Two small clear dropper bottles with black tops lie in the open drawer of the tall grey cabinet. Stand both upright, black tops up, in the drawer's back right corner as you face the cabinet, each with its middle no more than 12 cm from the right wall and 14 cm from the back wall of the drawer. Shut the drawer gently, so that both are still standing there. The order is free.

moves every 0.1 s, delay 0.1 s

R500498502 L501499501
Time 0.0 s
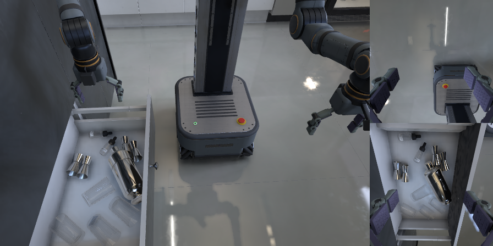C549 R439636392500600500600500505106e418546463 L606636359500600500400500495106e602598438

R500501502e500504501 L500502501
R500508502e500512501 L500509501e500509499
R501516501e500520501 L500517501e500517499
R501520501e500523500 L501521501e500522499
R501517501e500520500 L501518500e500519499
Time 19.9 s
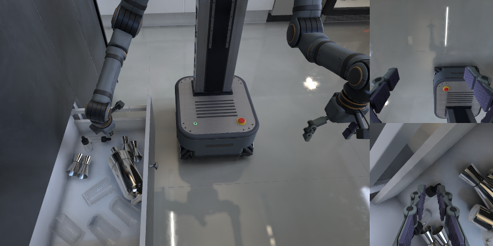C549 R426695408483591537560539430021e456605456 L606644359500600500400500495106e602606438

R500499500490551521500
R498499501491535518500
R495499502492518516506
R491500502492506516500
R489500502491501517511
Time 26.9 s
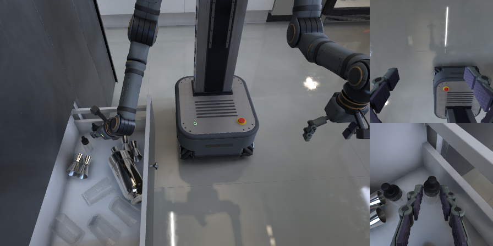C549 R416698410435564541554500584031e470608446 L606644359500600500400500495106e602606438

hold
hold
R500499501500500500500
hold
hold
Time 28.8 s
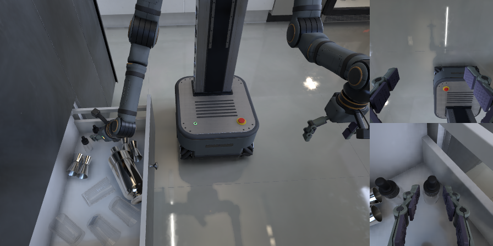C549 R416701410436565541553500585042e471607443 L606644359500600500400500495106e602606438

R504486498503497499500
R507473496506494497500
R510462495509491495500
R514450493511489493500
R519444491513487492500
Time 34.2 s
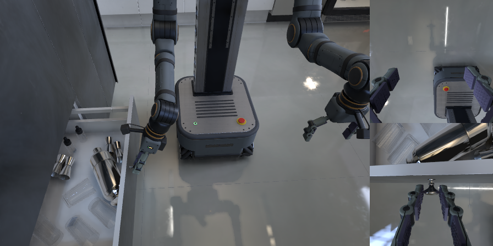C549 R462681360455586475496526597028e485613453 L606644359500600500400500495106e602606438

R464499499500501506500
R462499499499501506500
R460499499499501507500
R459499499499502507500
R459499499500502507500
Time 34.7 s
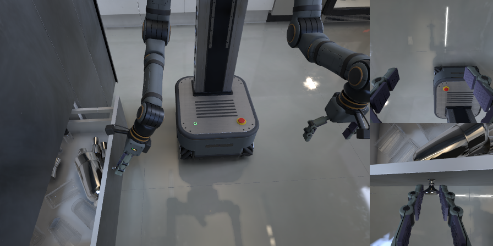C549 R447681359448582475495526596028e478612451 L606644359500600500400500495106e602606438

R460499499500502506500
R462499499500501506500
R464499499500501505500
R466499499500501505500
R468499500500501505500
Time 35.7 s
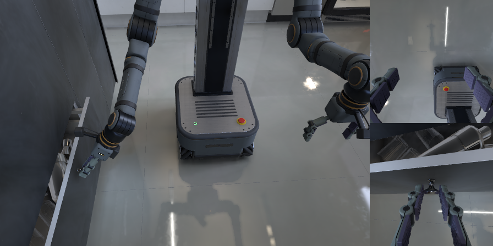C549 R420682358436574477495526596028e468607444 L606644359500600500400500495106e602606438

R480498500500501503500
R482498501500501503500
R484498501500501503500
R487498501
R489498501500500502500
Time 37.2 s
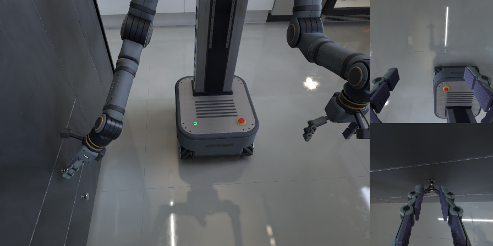C549 R409682357432570478495526597028e466604440 L606644359500600500400500495106e602606438

hold
hold
hold
hold
R500498501500500500500
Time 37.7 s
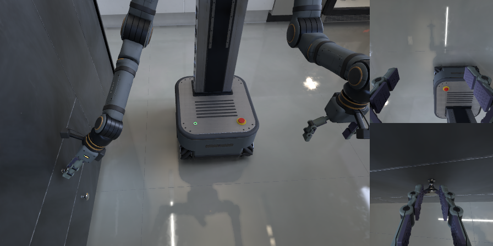C549 R409682357432570478495526597028e466604440 L606644359500600500400500495106e602606438

hold
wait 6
R500498501500500500522
hold
hold
hold
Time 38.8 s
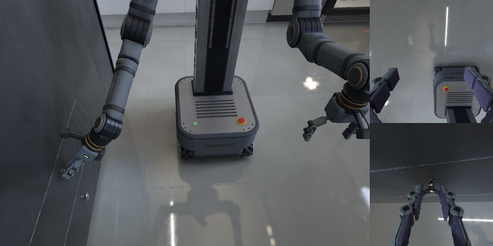C549 R409682357432570478495526597037e466604440 L606644359500600500400500495106e602606438

hold
hold
hold
R504497501
R509495503500500501510
R520491505
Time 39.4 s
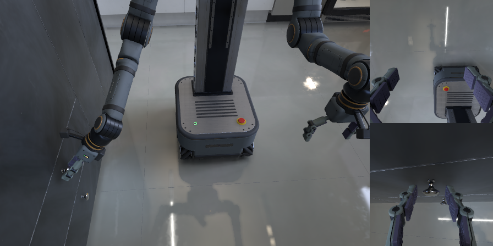C549 R409681357432570478495526597050e466605441 L606644359500600500400500495106e602606438

R530487507500500501520
R539484507
R544483508500500500525
R541484507
R534486507
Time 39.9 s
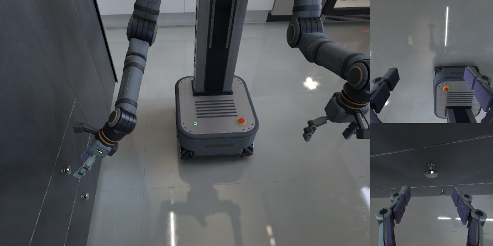C549 R423676360432570478495526597080e471610449 L606644359500600500400500495106e602606438

R522490505
hold
hold
hold
hold
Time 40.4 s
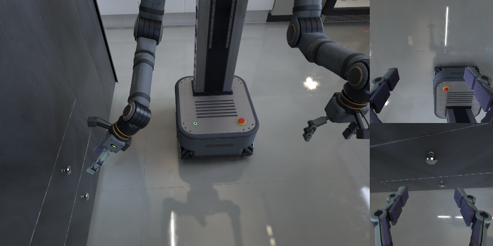C549 R430673361432570478495526597080e474611451 L606644359500600500400500495106e602606438

hold
hold
hold
hold
hold
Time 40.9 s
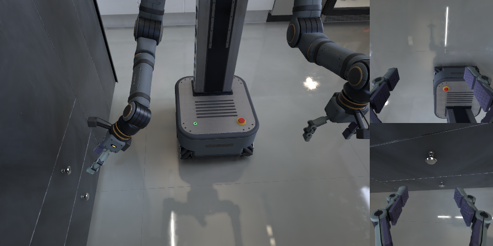C549 R430673361432570478495526597080e474611451 L606644359500600500400500495106e602606438

hold
hold
hold
hold
hold
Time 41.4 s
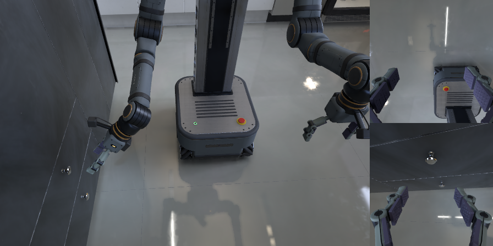C549 R430673361432570478495526597080e474611451 L606644359500600500400500495106e602606438

done
